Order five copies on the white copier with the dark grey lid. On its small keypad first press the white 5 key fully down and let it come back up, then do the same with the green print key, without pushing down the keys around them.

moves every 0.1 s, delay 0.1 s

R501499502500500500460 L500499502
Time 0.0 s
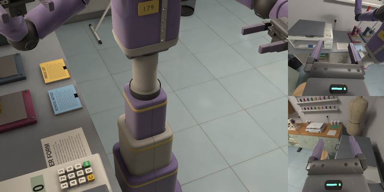C542 R452565375559507420420497440068e421612437 L560598408404507474474499596068e590608473

R501508503502501501460
R501521504505503502460
R501533505507505503460
R501544505510506504460
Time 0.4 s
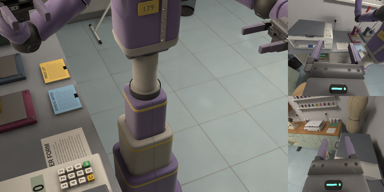C542 R453571376557512418418498443039e421615438 L560598408404507474474499596068e590608473

R502550505512507505469
R502551505512507505500
R501551504512506505500
R501551503512507505500
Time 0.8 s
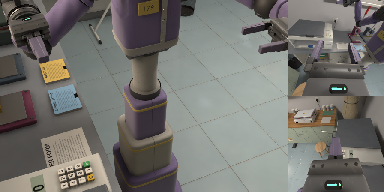C542 R453593377547530417413501451000e425625445 L560598408404507474474499596068e590608473

R501551502512507506500
R501551501512507505500
R501550500512507505500
R501550499512507505500
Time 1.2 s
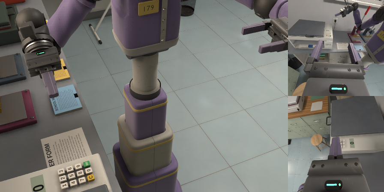C542 R453616377535547419408502461000e428633454 L560598408404507474474499596068e590608473

R501550497512507505500
R501550496512507505500
R501546495511506505500
R501540495510506504500
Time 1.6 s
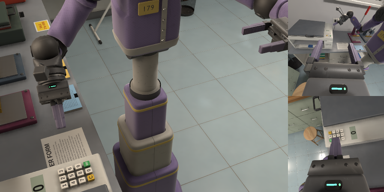C542 R454639375523564426404502472000e431636457 L560598408404507474474499596068e590608473

R501531496508505503500
R501521498505503502500
R500511499503502502500
hold
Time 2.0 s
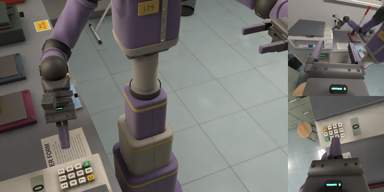C542 R455651372516572432403500478000e434638456 L560598408404507474474499596068e590608473

R500499502500500500500
R500499502
hold
hold
hold
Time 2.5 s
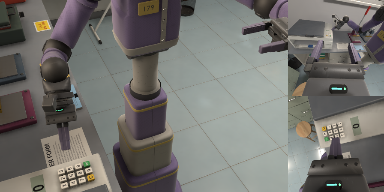C542 R454652372515572433402500478000e435638456 L560598408404507474474499596068e590608473

hold
hold
R500498502
R499498503
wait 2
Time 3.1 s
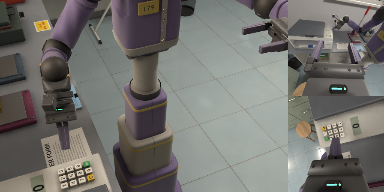C542 R454651373515572433402500478000e434638456 L560598408404507474474499596068e590608473

R501500500
R503506494
R504512488
R505514483 L500500502
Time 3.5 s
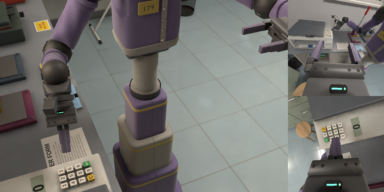C542 R455654370515572433402500478000e435638455 L560598408404507474474499596068e590608473

R506513482
R505513486
R503512491
R501511497
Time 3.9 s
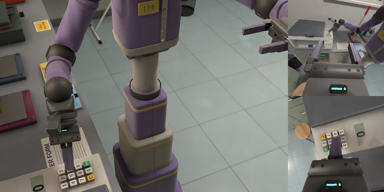C542 R457660363515572433402500478000e439638449 L560599408404507474474499596068e590608473

R500510501
R500508502
R500505501
R500502501
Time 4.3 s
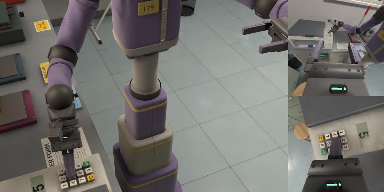C542 R457664362515572432402500478000e440639449 L560599408404507474474499596068e590608473

hold
hold
R500495501e504501497
R501490502
R505488508
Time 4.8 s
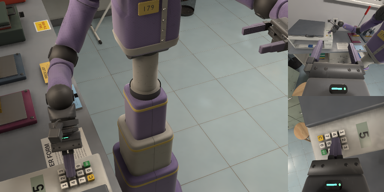C542 R457664362515572433402500478000e440639449 L560599408404507474474499596068e590608473

R510489514
R515493519
R517498519
R513502515
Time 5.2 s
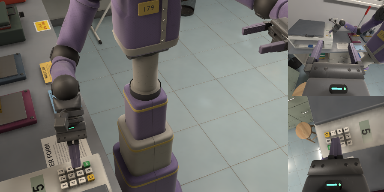C542 R462660367515572432402499478000e441640452 L560599408404507474474499596068e590608473

R508505509
R503509504
R500510502
R499509502
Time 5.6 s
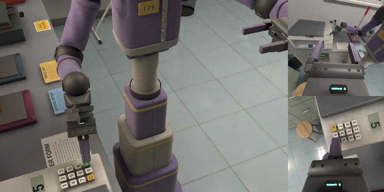C542 R466662371515572432402499478000e443642456 L560599408404507474474499596068e590608473

R499506502
hold
R500500501
R500491501
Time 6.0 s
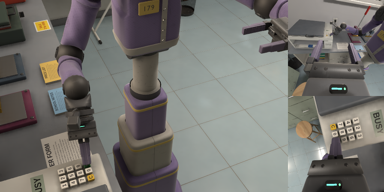C542 R466664371515572432402499478000e443642456 L560599408404507474474499596068e590608473

R500482501
R499485501
hold
hold
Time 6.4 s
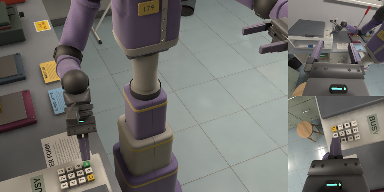C542 R466660371515572432402499478000e442642455 L560599408404507474474499596068e590608473

R500499501
R500496501500500500540
R499480503498500499540
R499463505495500499540
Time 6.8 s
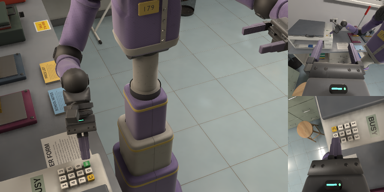C542 R466658371515572432402500478004e442642454 L560599408404507474474499596068e590608473

R497453512494500499540
R496451518494500498540
R495459520495500498528
R496470518496500499500e497499501
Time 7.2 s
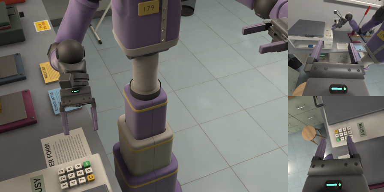C542 R464638377517566426402500478062e438640454 L560599408404507474474499596068e590608473

R497484511
R499495505
hold
hold
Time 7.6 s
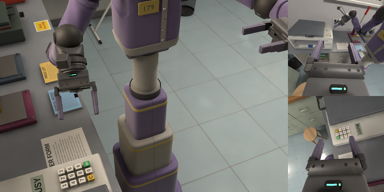C542 R464632380517564425402500478068e437639454 L560599408404507474474499596068e590608473

hold
hold
hold
hold
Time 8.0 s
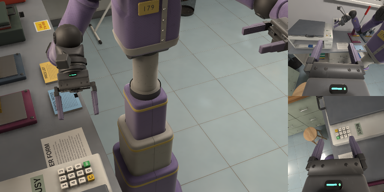C542 R463632380517564425402500478068e437639455 L560599408404507474474499596068e590608473

hold
hold
hold
hold
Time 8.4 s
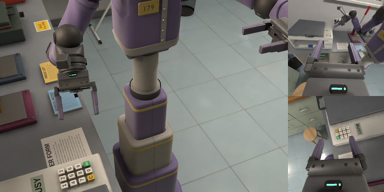C542 R463632380517564425402500478068e437639455 L560599408404507474474499596068e590608473

done
